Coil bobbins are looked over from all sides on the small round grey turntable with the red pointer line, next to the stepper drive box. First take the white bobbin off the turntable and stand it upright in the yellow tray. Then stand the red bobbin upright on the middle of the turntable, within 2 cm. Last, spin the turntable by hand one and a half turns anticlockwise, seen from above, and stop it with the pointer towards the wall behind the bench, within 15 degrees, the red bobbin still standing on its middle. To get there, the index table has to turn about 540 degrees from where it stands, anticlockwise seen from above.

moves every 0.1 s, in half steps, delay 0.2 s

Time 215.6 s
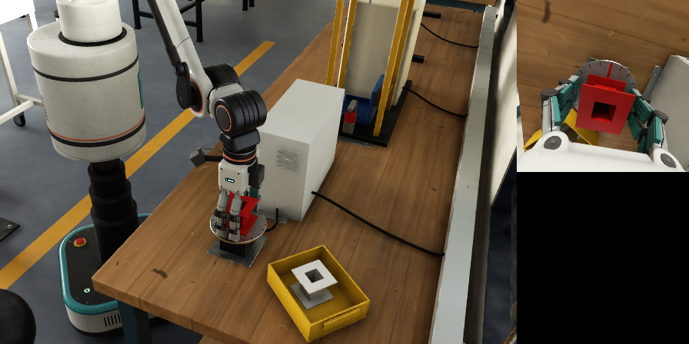C536 R499672442500600500535500594088e445537514

R498504500500402500500
R498504500500394500500
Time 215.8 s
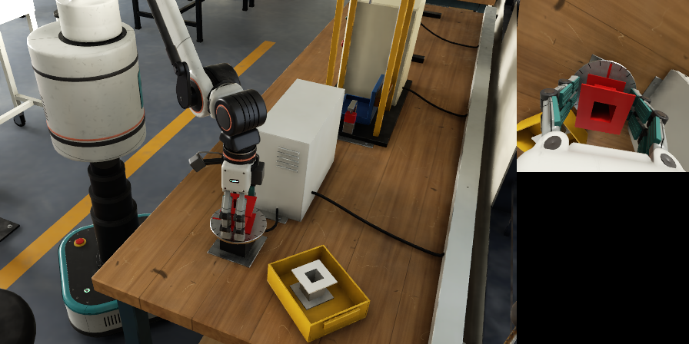C536 R499672442500600500511500599089e445537514

R498504502500392500500
R498504502500392500500
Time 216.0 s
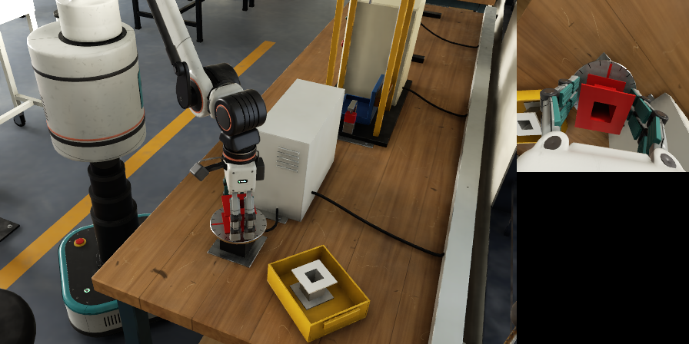C536 R499672442500600500472500596089e445537514

R498504502500392500500
R498504502500392500500
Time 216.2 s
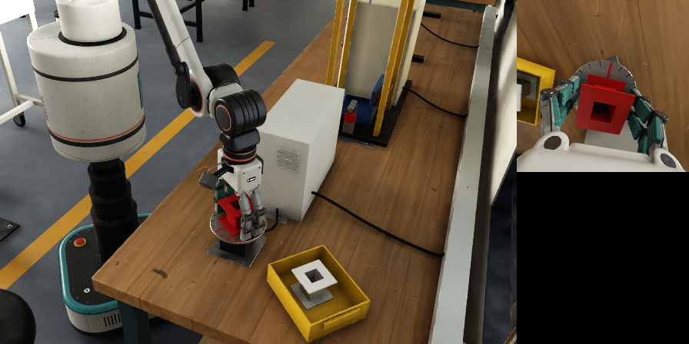C536 R499672442500600500436500577089e445537514

R498504502500394500500
R498504502500394500500
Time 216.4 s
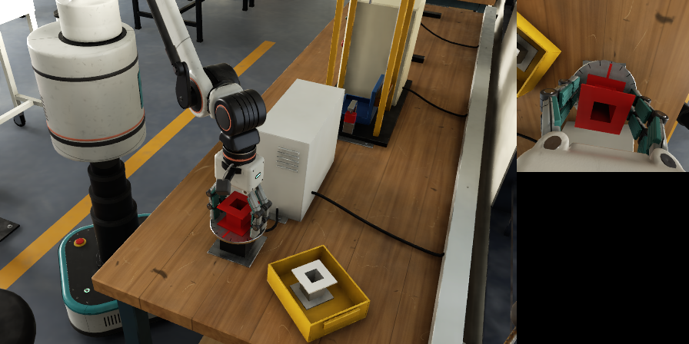C536 R499672442500600500410500545089e445537514

R496504502500392500500
R496504502500392500500
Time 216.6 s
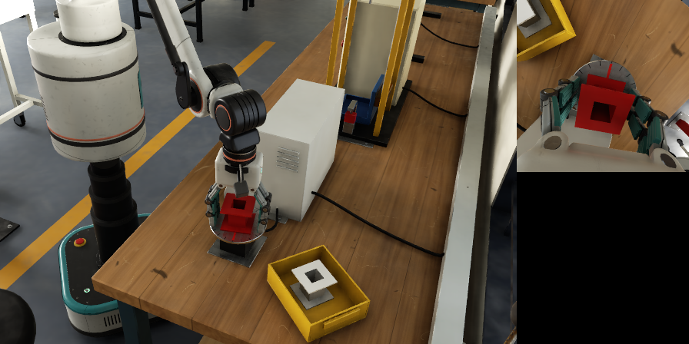C536 R499672442500600500400500506089e445537514

R496504502500394500500
R496504502500394500500
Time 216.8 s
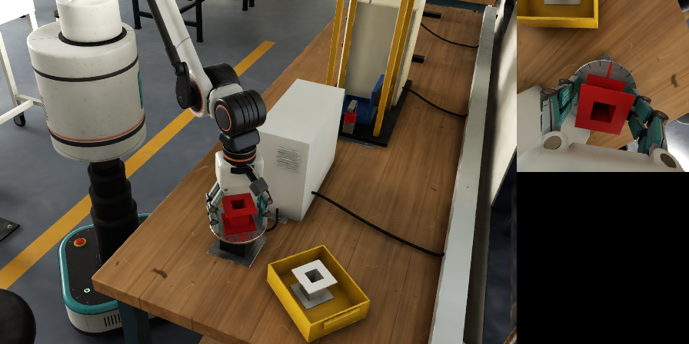C536 R499672442500600500406500465089e445537514

R496504502500392500500
R496504502500394500500
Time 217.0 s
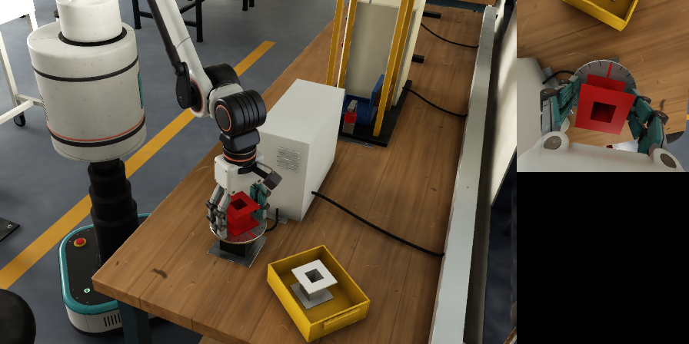C536 R499672442500600500428500431089e445537514

R496504502500394500500
R496504502500392500500
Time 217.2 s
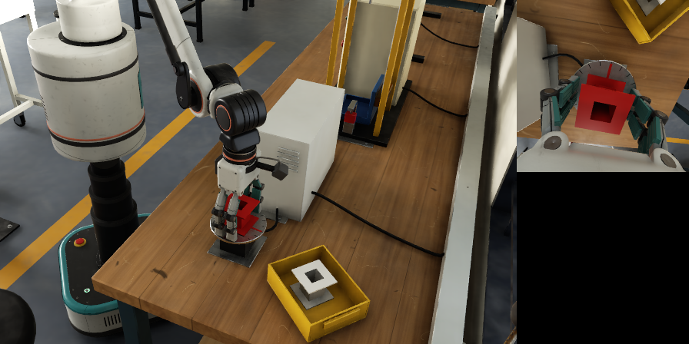C536 R499672442500600500461500408089e445537514

R496504502500392500500
R496504500500394500500
